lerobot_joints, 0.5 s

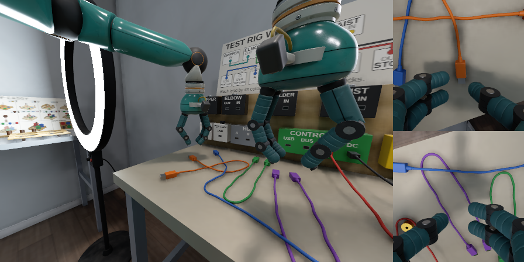R joints 125 45 -80 118 97 -87 36, 395 -17 111, 10 -6 -99, 45 89 -1, 21, tips 0 -20 145, 12 19 147, -12 18 147. L joints 121 66 -94 95 97 -77 9, 569 210 72, 9 6 -99, -70 71 -2, 21, tips 0 20 145, 12 -18 146, -12 -18 146. Torso joints 388. Base. Head 23 9. Camera 182 36 171, 91 39 -16, 39 -92 0
{"right_j1.pos": 125.1, "right_j2.pos": 45.1, "right_j3.pos": -80.3, "right_j4.pos": 118.0, "right_j5.pos": 97.5, "right_j6.pos": -87.2, "right_j7.pos": 36.4, "right_grip.pos": 17, "right_thumb_x.pos": 0.0, "right_thumb_y.pos": -19.9, "right_thumb_z.pos": 145.3, "right_index_x.pos": 11.5, "right_index_y.pos": 18.8, "right_index_z.pos": 146.8, "right_middle_x.pos": -11.5, "right_middle_y.pos": 18.1, "right_middle_z.pos": 146.6, "left_j1.pos": 120.5, "left_j2.pos": 65.5, "left_j3.pos": -94.2, "left_j4.pos": 94.7, "left_j5.pos": 96.9, "left_j6.pos": -76.8, "left_j7.pos": 8.5, "left_grip.pos": 16, "left_thumb_x.pos": 0.0, "left_thumb_y.pos": 19.5, "left_thumb_z.pos": 145.3, "left_index_x.pos": 11.5, "left_index_y.pos": -18.2, "left_index_z.pos": 146.4, "left_middle_x.pos": -11.5, "left_middle_y.pos": -18.4, "left_middle_z.pos": 146.4, "t1.pos": 388.1, "forward.pos": 0.0, "left.pos": 0.0, "turn_left.pos": 0.0, "pan.pos": 23.0, "tilt.pos": 9.3}

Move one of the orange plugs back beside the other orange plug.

{"right_j1.pos": 125.2, "right_j2.pos": 45.1, "right_j3.pos": -80.2, "right_j4.pos": 118.0, "right_j5.pos": 97.5, "right_j6.pos": -87.2, "right_j7.pos": 36.4, "right_grip.pos": 17, "right_thumb_x.pos": 0.0, "right_thumb_y.pos": -20.3, "right_thumb_z.pos": 145.4, "right_index_x.pos": 11.5, "right_index_y.pos": 19.1, "right_index_z.pos": 146.9, "right_middle_x.pos": -11.5, "right_middle_y.pos": 18.4, "right_middle_z.pos": 146.7, "left_j1.pos": 116.7, "left_j2.pos": 63.5, "left_j3.pos": -97.7, "left_j4.pos": 94.4, "left_j5.pos": 93.5, "left_j6.pos": -70.4, "left_j7.pos": 10.2, "left_grip.pos": 16, "left_thumb_x.pos": 0.0, "left_thumb_y.pos": 18.7, "left_thumb_z.pos": 145.6, "left_index_x.pos": 11.5, "left_index_y.pos": -17.9, "left_index_z.pos": 146.6, "left_middle_x.pos": -11.5, "left_middle_y.pos": -18.7, "left_middle_z.pos": 146.2, "t1.pos": 387.8, "forward.pos": 0.1, "left.pos": 0.0, "turn_left.pos": 0.0, "pan.pos": 22.9, "tilt.pos": 9.3}
